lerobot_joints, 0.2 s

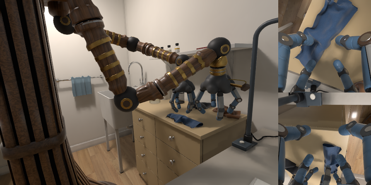R joints -5 15 33 109 5 -114 -158, 614 -408 269, 21 13 -97, -67 74 -5, 89, tips 0 -54 179, 54 0 179, 0 54 179, -54 0 179. L joints -3 75 -107 70 81 -69 -27, 632 -191 223, 0 0 -100, 25 97 0, 71, tips 0 46 179, 46 0 179, 0 -45 179, -45 0 179. Torso joints 464. Base. Camera 0 -781 494, 48 86 -18, 86 -50 -7
{"right_j1.pos": -4.6, "right_j2.pos": 14.9, "right_j3.pos": 32.6, "right_j4.pos": 109.2, "right_j5.pos": 4.8, "right_j6.pos": -114.2, "right_j7.pos": -158.1, "right_grip.pos": 46, "right_thumb_x.pos": 0.0, "right_thumb_y.pos": -54.4, "right_thumb_z.pos": 179.2, "right_index_x.pos": 54.5, "right_index_y.pos": 0.0, "right_index_z.pos": 178.8, "right_middle_x.pos": 0.3, "right_middle_y.pos": 54.5, "right_middle_z.pos": 179.3, "right_ring_x.pos": -54.4, "right_ring_y.pos": -0.1, "right_ring_z.pos": 179.1, "left_j1.pos": -3.5, "left_j2.pos": 75.2, "left_j3.pos": -107.3, "left_j4.pos": 70.3, "left_j5.pos": 81.0, "left_j6.pos": -69.1, "left_j7.pos": -27.0, "left_grip.pos": 37, "left_thumb_x.pos": 0.0, "left_thumb_y.pos": 45.9, "left_thumb_z.pos": 179.0, "left_index_x.pos": 45.6, "left_index_y.pos": -0.3, "left_index_z.pos": 178.9, "left_middle_x.pos": 0.2, "left_middle_y.pos": -45.0, "left_middle_z.pos": 178.8, "left_ring_x.pos": -45.1, "left_ring_y.pos": -0.2, "left_ring_z.pos": 179.2, "t1.pos": 463.9, "forward.pos": 0.0, "left.pos": 0.0, "turn_left.pos": 0.0}

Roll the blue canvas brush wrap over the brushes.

{"right_j1.pos": -4.6, "right_j2.pos": 14.9, "right_j3.pos": 32.6, "right_j4.pos": 109.2, "right_j5.pos": 4.8, "right_j6.pos": -114.2, "right_j7.pos": -158.1, "right_grip.pos": 46, "right_thumb_x.pos": 0.0, "right_thumb_y.pos": -54.5, "right_thumb_z.pos": 179.2, "right_index_x.pos": 54.6, "right_index_y.pos": 0.0, "right_index_z.pos": 178.7, "right_middle_x.pos": 0.3, "right_middle_y.pos": 54.6, "right_middle_z.pos": 179.2, "right_ring_x.pos": -54.5, "right_ring_y.pos": -0.1, "right_ring_z.pos": 179.0, "left_j1.pos": -3.3, "left_j2.pos": 75.0, "left_j3.pos": -106.7, "left_j4.pos": 70.7, "left_j5.pos": 80.5, "left_j6.pos": -69.7, "left_j7.pos": -20.8, "left_grip.pos": 37, "left_thumb_x.pos": 0.0, "left_thumb_y.pos": 45.9, "left_thumb_z.pos": 179.1, "left_index_x.pos": 46.3, "left_index_y.pos": -0.3, "left_index_z.pos": 178.8, "left_middle_x.pos": 0.2, "left_middle_y.pos": -45.7, "left_middle_z.pos": 179.0, "left_ring_x.pos": -45.7, "left_ring_y.pos": -0.2, "left_ring_z.pos": 179.4, "t1.pos": 463.9, "forward.pos": 0.2, "left.pos": -0.1, "turn_left.pos": 0.0}
